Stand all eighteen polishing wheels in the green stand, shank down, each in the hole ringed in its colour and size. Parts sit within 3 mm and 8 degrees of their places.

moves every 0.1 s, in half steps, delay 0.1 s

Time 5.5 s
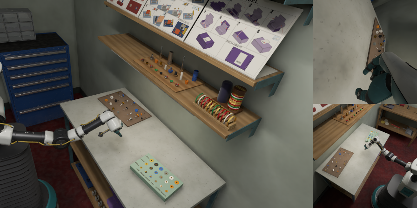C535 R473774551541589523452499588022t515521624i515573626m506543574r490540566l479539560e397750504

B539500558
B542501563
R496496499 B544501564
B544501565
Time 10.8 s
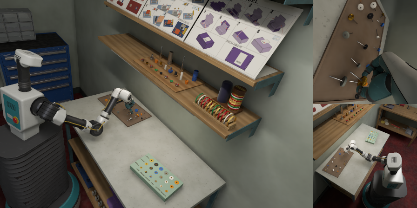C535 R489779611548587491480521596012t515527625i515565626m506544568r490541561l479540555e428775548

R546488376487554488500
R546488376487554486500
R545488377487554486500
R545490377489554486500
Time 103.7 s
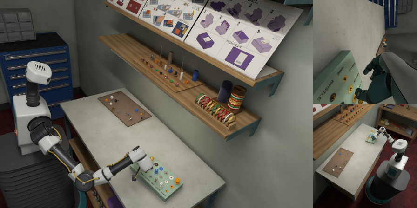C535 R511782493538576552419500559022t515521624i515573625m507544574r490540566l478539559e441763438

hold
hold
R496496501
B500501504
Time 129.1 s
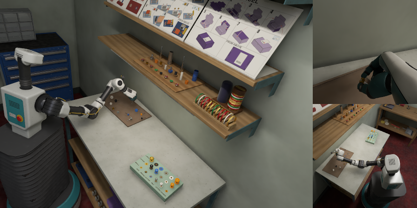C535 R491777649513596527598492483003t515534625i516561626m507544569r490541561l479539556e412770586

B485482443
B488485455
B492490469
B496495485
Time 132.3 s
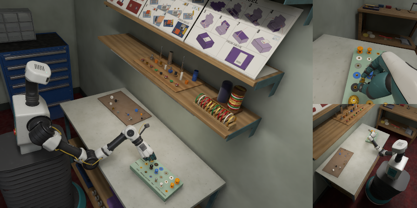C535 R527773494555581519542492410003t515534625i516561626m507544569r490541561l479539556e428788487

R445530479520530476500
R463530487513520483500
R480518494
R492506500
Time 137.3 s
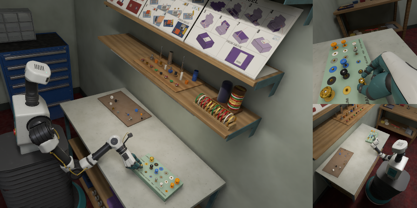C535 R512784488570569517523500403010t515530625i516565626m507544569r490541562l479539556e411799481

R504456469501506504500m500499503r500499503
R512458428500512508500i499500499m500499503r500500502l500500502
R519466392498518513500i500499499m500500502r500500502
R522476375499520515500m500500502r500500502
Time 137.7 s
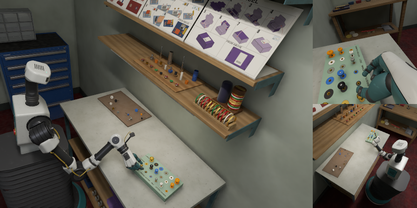C535 R513778478569571513518501402014t515526625i515567626m507543573r490540564l478539558e417796476

R521480373499522516500t500501500l501500501
R521482373499522516500
R522484375499522515500
R521486373499522515500
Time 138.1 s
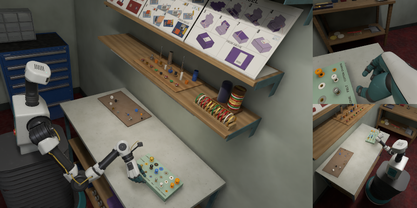C535 R519775450561579502502502400013t515527625i515567625m507543574r490540566l479539560e428783448

R521486373499522515500
R521488373499522515500
R520490386499520515500
R515494411498516511500
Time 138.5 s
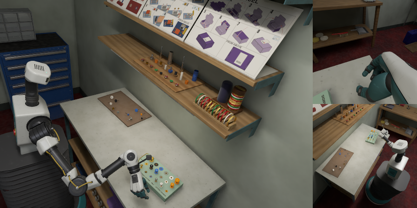C535 R523774425552585494487501401013t515527625i515567625m507543574r490540566l479539560e431770434

R507494444499510506500
R501496475
R499494494500502500500
hold
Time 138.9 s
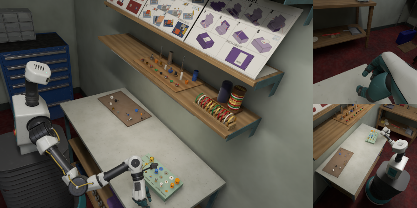C535 R524774417550586492483500402013t515527625i515567625m507543574r490540566l479539560e433767433

hold
hold
hold
R496496501 B500501503
B500506514
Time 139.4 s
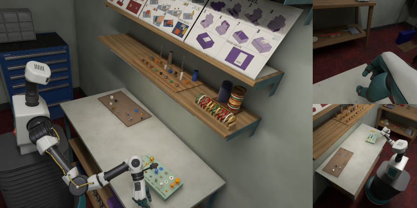C535 R525774418550586492483500401013t515527625i515567625m507543574r490540566l479539560e433767434

B501512529
B501519545
B501524557
B501527565
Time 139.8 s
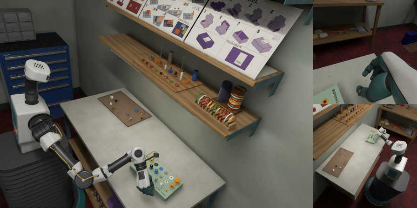C535 R530774441550586497493500400013t515527625i515567625m507543574r490540566l479539560e436767445

B500529571
B500529571
B500527566
B501524558
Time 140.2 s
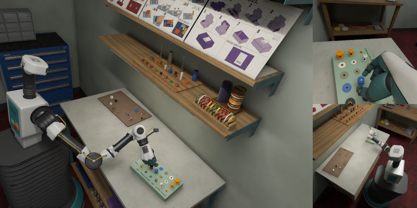C535 R533774496550586507515500401013t515527625i515567625m507543574r490540566l479539560e442767481

R499498496500500500500 B501519547
B501512530
B500506514
B502504510
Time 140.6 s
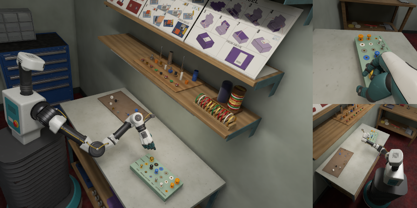C535 R531774520549587512525500403013t515527625i515567625m507543574r490540566l479539560e441767497

B505507520
B509512537
B512518551
B514522562
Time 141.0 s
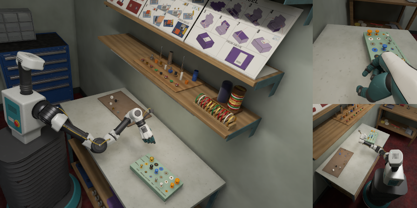C535 R530774539547586516532500405013t515527625i515567625m507543574r490540566l479539560e442767506

B515524568
R498496498 B516525570
B515525570
B514522563
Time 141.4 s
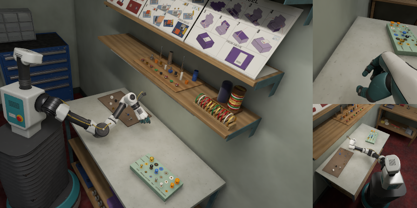C535 R516774597543587526552500415013t515527625i515567625m507543574r490540566l479539560e437767548

B512518553
B509513540
B505508524
hold
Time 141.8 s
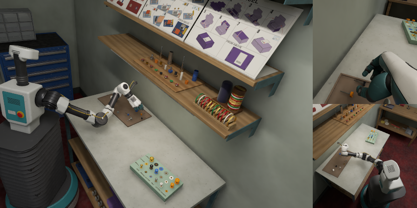C535 R504774627539587531562500422013t515527625i515567625m507543574r490540566l479539560e432767568

hold
hold
hold
hold
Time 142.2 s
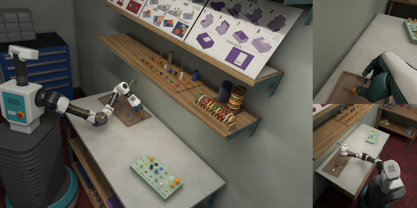C535 R504774626539586531563500422013t515527625i515567625m507543574r490540566l479539560e432767568

R504514507
R511534514500498500500
R516560517
R514572518500498498500
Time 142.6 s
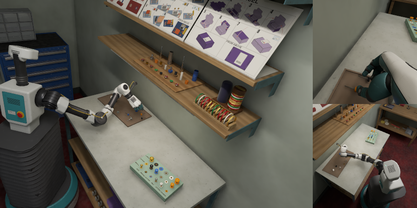C535 R505779628539587532563500422013t515527625i515567625m507543574r490540566l479539560e430768570

R508570511500498498500
R501556504
R498536500
R498520498
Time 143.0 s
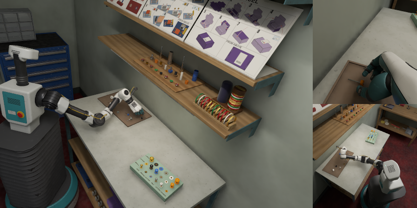C535 R507792631539587532564499423013t515527625i515567625m507543574r490540566l479539560e426773572

R498506498
R498500498
hold
hold
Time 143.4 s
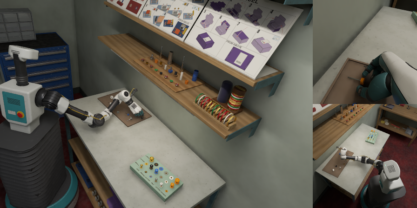C535 R507794631539587532564499423013t515527625i515567625m507543574r490540566l479539560e425774572

hold
hold
hold
R496494499
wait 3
R500498498t500506499i500496500
hold
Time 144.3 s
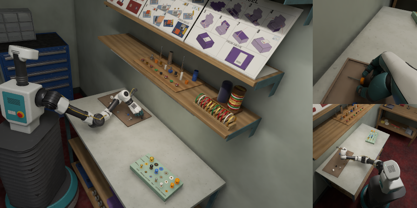C535 R507794631539587532564499423011t515528625i515566625m507543574r490540566l479539560e425774572

Rt500505500i500496500
Rt500503500i500496500
Rt500503500i500496500
Rt500504500i501495500
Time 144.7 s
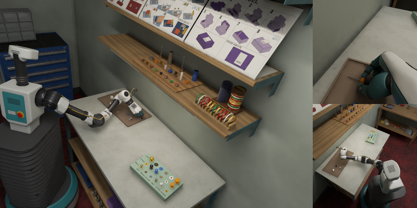C535 R507794631539587532564499423004t515533624i515562626m507543574r490540566l479539560e425774572

Rt500503499i500497499r500500499
Rm500500498r500500498l500500498
Rm500500497r500500497
Rt501504499i501496499l500500497
Rm500500497r500501498
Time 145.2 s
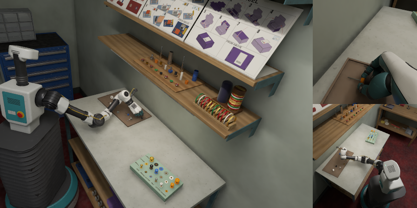C535 R507794631539587532564499423003t515534624i516561625m507543571r491540563l479539557e425774572

R498492498
R498478498496496499500
R496462501491488496500
R493454507478474492500
R492460512467462488500
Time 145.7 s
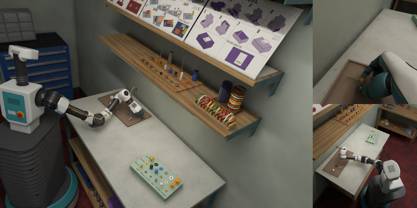C535 R507791631539587531566497425003t515534624i516560625m507544570r491541562l479539556e426774572

R491468516461454488500
R489474516458452486500
R489476516458450486500
R489478516458452486500
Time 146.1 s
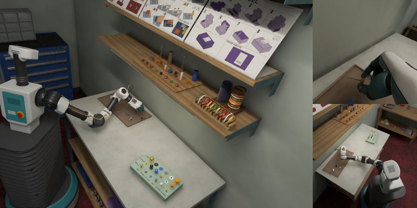C535 R506785633538590519583475451003t515534624i516560625m507544570r491541562l479539556e426774571

R489480516458452486500
R489482516458452486500
R489482516458450486500
R489482515458450486500
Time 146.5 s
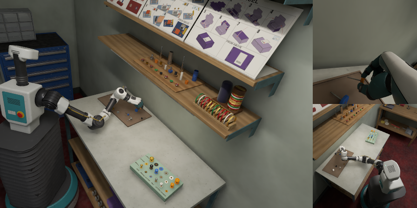C535 R504782637543590505590457495003t515534624i516560625m507544570r491541562l479539556e426775566

R487484515458450486500
R487486515458452486500
R489484516458452486500
R487486515458452486500
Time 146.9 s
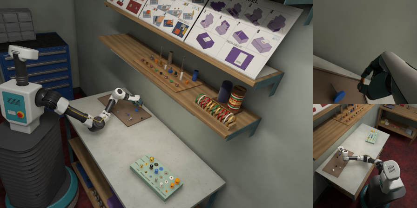C535 R503779639550586496582453532003t515534624i516560625m507544570r491541562l479539556e427774562

R489486515459452488500
R488488513459452488500
R489486515458450486500
R486488513458450486500
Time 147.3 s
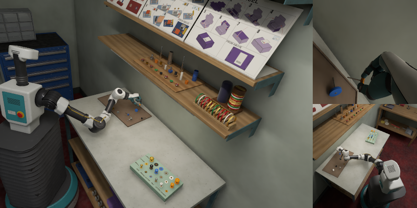C535 R501777643561578490559463572003t515534624i516560625m507543570r491541562l479539556e431771557

R486488513461452488500
R488490513461452488500
R488490513461454488500
R490490510463458489500
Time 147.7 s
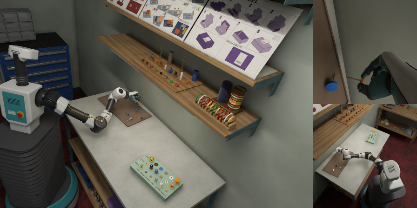C535 R500776645571570491528483594003t515534624i516560625m507543570r491541562l479539556e434766554

R491492508472466491500
R493494506480476494500
R495496503489486496500
R496496501
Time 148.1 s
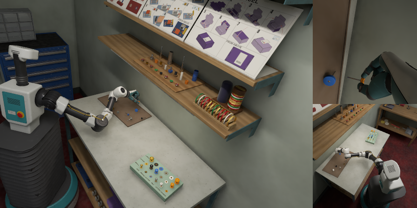C535 R499775647576564494509498600003t515534624i516560625m507543570r491541562l479539556e435764554

hold
hold
B499498496
B495493485
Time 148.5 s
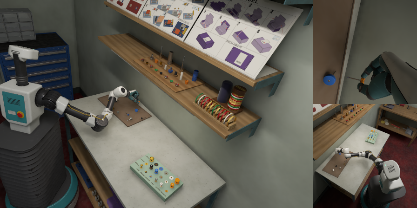C535 R499775647577564495506500600003t515534624i516560625m507544570r491541562l479539556e435764553

B489485469
B484479453
B480473442
B476470434
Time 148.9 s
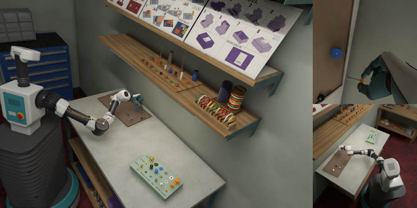C535 R513775621576564487517500599003t515534624i516560625m507544570r491541562l479539556e442763529

B476470433
B477471435
B480474443
B484480455
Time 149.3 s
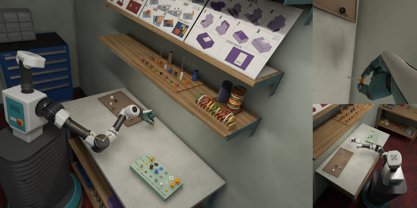C535 R533775569572564473535500594003t515534624i516560625m507544570r491541562l479539556e445763495

B490487470
B496493485
B499494489
B498487477
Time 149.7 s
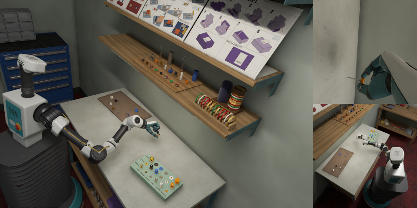C535 R538774548570564468542500591003t515534624i516560625m507543570r491541562l479539556e445764483

B496477460
B494469445
B493464436
B492461432
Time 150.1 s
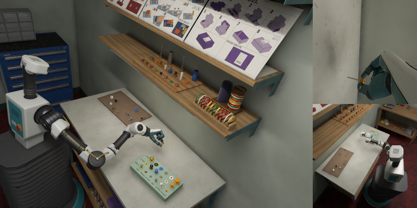C535 R547775514565564459554500584003t515534624i516560625m507543570r491541562l479539556e446763458

B493462433
B493466439
B495472450
B496480464
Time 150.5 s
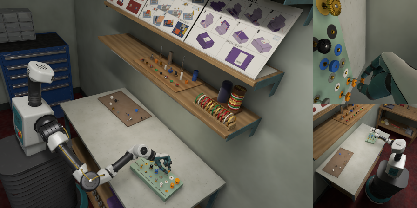C535 R552775468557564448567500574003t515534624i516560625m507543570r491541562l479539556e444763434

B498490482
hold
hold
hold
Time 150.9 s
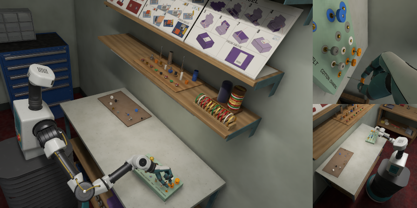C535 R551775449554564445572500570003t515534624i516560625m507543570r491541562l479539556e441764423

hold
hold
hold
hold
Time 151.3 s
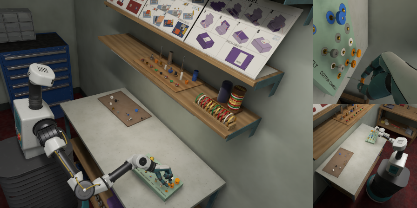C535 R552775450553564445572500569003t515534624i516560625m507543570r491541562l479539556e441764423

hold
R496496501
R496502501
R494506499502500498500
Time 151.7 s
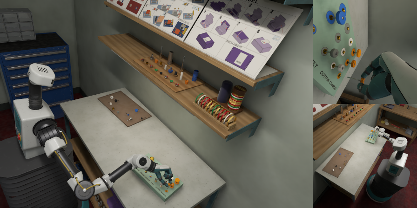C535 R552775450553564445572500569003t515534624i516560625m507543570r491541562l479539556e441764423

R492508502
R492506500
R492508502502500498500
R494508499
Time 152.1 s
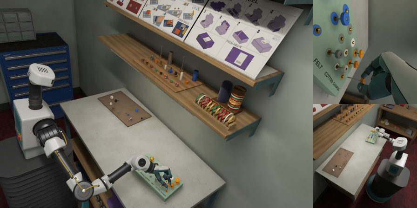C535 R551777450554564445572499569003t515534624i516560625m507543570r491541562l479539556e440763421

R494508499502500498500
R496506499500500498500
R496504501
R498504500
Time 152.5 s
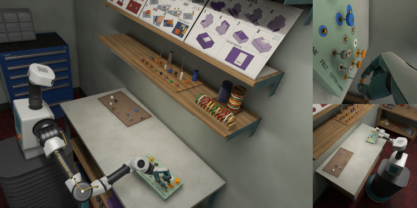C535 R550779450555563445572497570003t515534624i516560625m507543570r491541562l479539556e439764421

R498504500
R498504500
R496504501
R496504501
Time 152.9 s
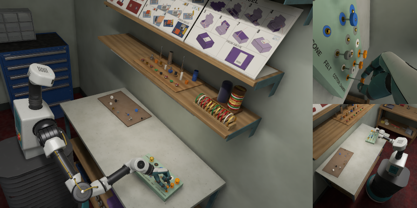C535 R550781450555563445572497570003t515534624i516560625m507543570r491541562l479539556e439765421

R496508501
R496508501
R498510500
R498508500
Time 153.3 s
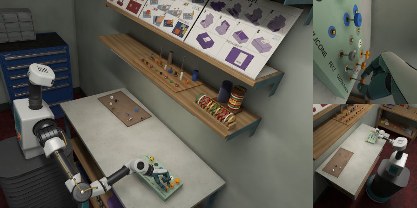C535 R550783450555563445572498570003t515534624i516560625m507543570r491541562l479539556e438766422

R498508500
R496506501
hold
hold
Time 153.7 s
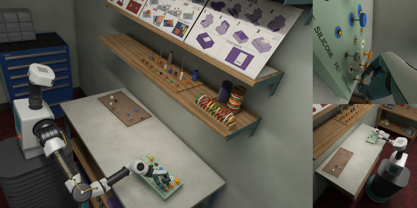C535 R550785450555563445572498570003t515534624i516560625m507543570r491541562l479539556e437768422

hold
R498496500
Rt501503499i500498499r500500499
R498494500t501501500i500499500
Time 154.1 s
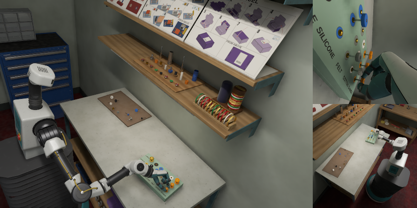C535 R550785450555563445572497570003t515534624i516560625m507543570r491541562l479539556e437768423

Rt500499500i500501500r500500501
R498492500t500497500i500503500r500500501
R496490501t500495500i500505500
R496472503502502500500t500491500i500508500m500500502r500500501l500500502
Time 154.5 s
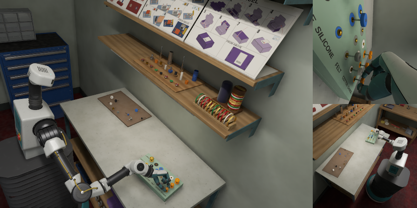C535 R550785450555563445572497570007t515531624i516564625m507543570r491541563l479539556e438767422

R494454509506506499500t500493500i499506500r500500502
R489446535520520498500m500500502
R480454563534536497500m499500502r499500502l500500502
R476468584544546497500m499500502
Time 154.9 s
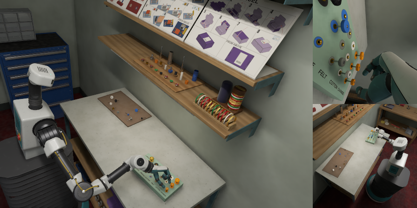C535 R549778454551568447578491563017t515525624i515569625m507543572r491541564l479539558e439767424

R476476593546548497500m500500502r500499501
R473482597546548497500
R472486602546548497500
R469490610546550497500
